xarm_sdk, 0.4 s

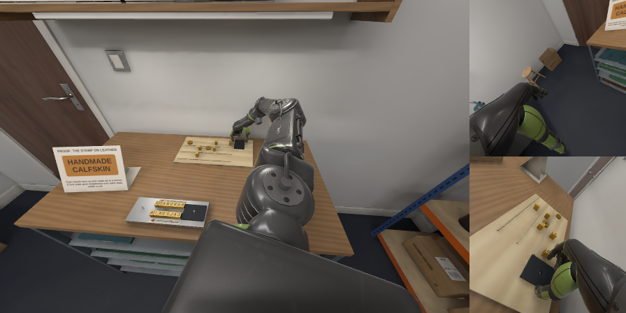R 263 -748 41, 0 1 -100, 97 25 0, 39, tips 15 9 125, 16 83 125, 6 43 74, -10 40 66, -21 39 59. L 349 350 345, 0 0 -100, -100 0 0, 96, tips 15 12 123, 21 -106 124, 4 -106 125, -13 -107 122, -28 -104 102. Base. Head -70 42. Camera 48 -80 558, 25 -69 -67, -94 -34 0
right.set_servo_cartesian([262.7, -748.2, 41.5, 179.8, -0.6, 104.3])
right.set_gripper_position(345)
right.move_thumb(15.2, 9.2, 124.6)
right.move_index(15.6, 83.0, 125.3)
right.move_middle(5.8, 43.4, 73.8)
right.move_ring(-9.8, 40.2, 66.0)
right.move_little(-21.0, 38.7, 59.5)
left.set_servo_cartesian([348.8, 350.1, 344.7, 179.9, 0.0, -90.0])
left.set_gripper_position(850)
left.move_thumb(15.1, 12.0, 123.1)
left.move_index(21.1, -105.7, 124.2)
left.move_middle(4.0, -106.2, 125.3)
left.move_ring(-12.5, -106.9, 121.5)
left.move_little(-28.1, -104.4, 102.2)
base.move(0.0, 0.0, 0.0)
head.move(-70.0, 42.3)

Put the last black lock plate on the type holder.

right.set_servo_cartesian([262.8, -747.4, 24.8, 179.8, -1.8, 104.4])
right.set_gripper_position(383)
right.move_thumb(15.2, 6.8, 124.6)
right.move_index(14.7, 86.8, 125.3)
right.move_middle(5.6, 43.5, 74.2)
right.move_ring(-9.9, 40.3, 66.8)
right.move_little(-21.5, 39.2, 59.7)
left.set_servo_cartesian([349.1, 350.2, 344.7, 179.9, -0.1, -90.0])
base.move(-0.2, -0.1, 0.0)
